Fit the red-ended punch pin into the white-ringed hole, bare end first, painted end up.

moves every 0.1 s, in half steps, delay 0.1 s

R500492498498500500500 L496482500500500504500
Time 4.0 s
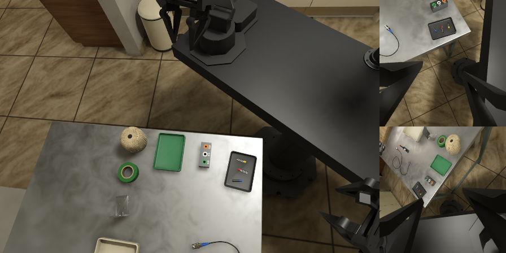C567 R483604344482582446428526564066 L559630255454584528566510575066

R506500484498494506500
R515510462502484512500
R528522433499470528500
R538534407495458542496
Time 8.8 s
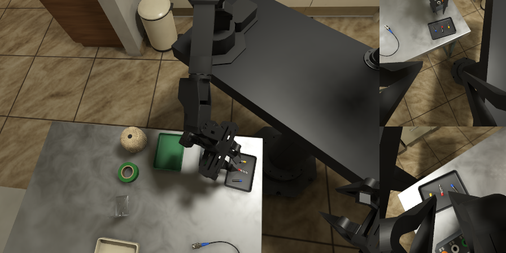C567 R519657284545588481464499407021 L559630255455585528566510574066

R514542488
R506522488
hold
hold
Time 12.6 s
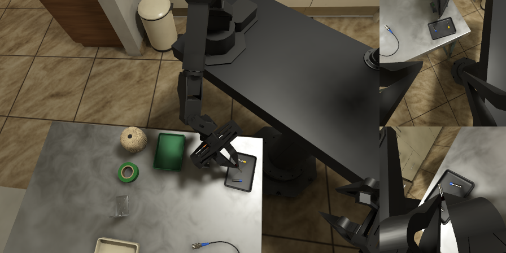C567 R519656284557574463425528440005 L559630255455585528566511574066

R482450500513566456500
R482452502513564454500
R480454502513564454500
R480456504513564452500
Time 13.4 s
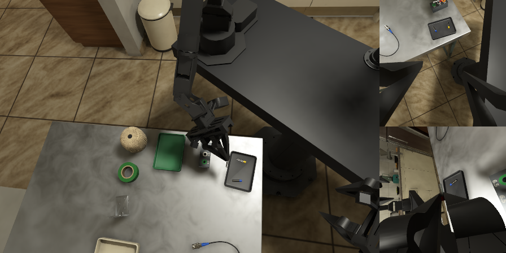C567 R514649287555555437434575508005 L559630255455585528566511574066

R476464507515560450500
R476466507513560448500
R478468507513558448500
R480470508513558446500
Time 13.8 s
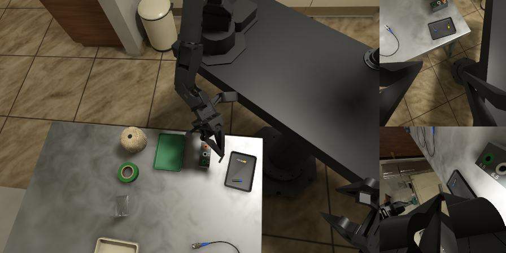C567 R511646288547548426465587534005 L559630255455585528566511574066

R480472508513556446500
R480474510511556446500
R480476510511554444500
R478478509511556444500
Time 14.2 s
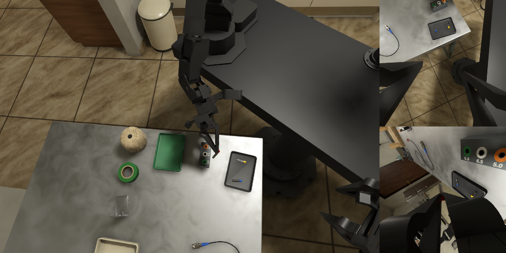C567 R507644290535543417505588548005 L559630255455585528566511574066

R478480509509554442500
R478480509509554442500
R478482511507554442500
R478484511507554440500
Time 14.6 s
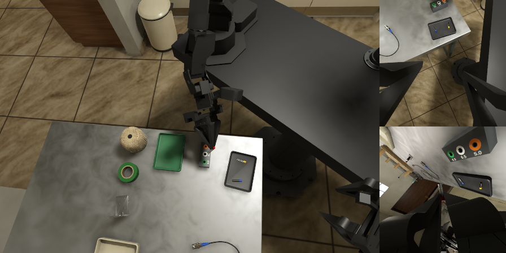C567 R504644291523541412548575547005 L559630255455585528566511574066

R478488511505552440500
R478490511505552440500
R480492512505552440500
R480496512505552440500
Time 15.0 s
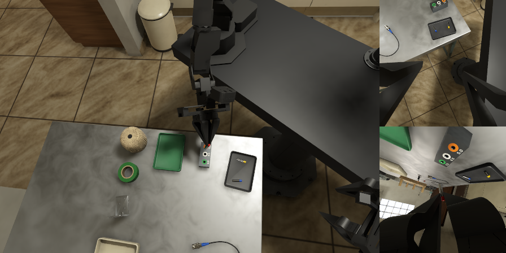C567 R500644293509541409581550531005 L559630255455585528566511574066

R482510512505552440500
R482520512507552440500
R486524510507546446500
R490528510507540454500
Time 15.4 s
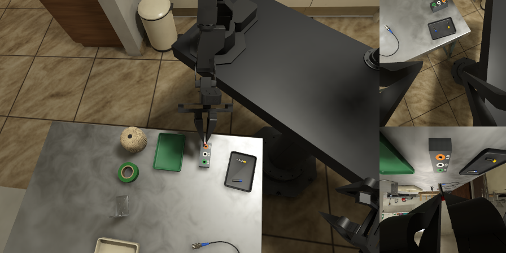C567 R497647295497543410598518506005 L559630255455585528566511574066

R492524504507528468500
R494518500504518480500
R496510496
hold
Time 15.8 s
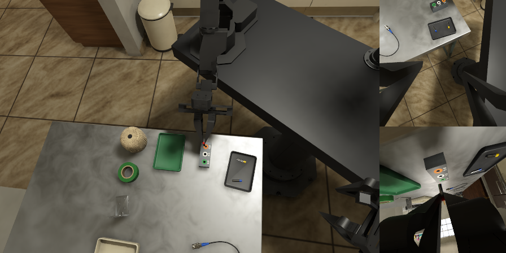C567 R496651296491548413600501490005 L559630255455585528566511574066

hold
R502492492
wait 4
R505496474490494506500
R507502458486490512500
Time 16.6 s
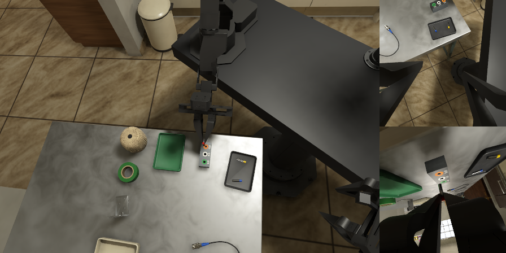C567 R495652296491549413599500489005 L559630255455585528566511574066

R507500454484490512500
R507496462488492508500
R505492474
R502490482
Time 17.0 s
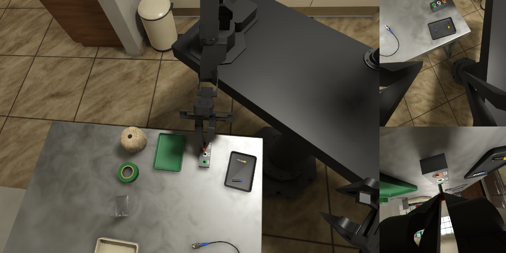C567 R496654292492545411600504494005 L559630255455585528566511574066

hold
hold
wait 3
R500490488
R500492486
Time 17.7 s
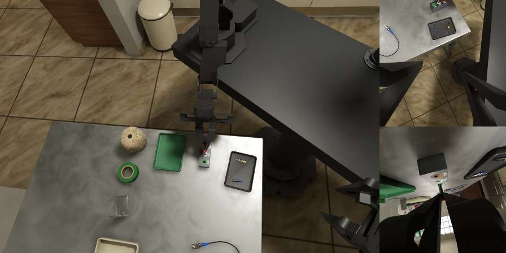C567 R496655291493544411600504494005 L559630255455585528566511574066

R500494488
R500494488
R500496488496500502500
R500496490
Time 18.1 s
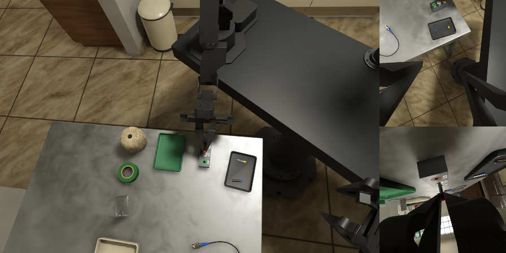C567 R496656291493544411600504495005 L559630255455585528566511574066

hold
hold
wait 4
R500494490
R500500490
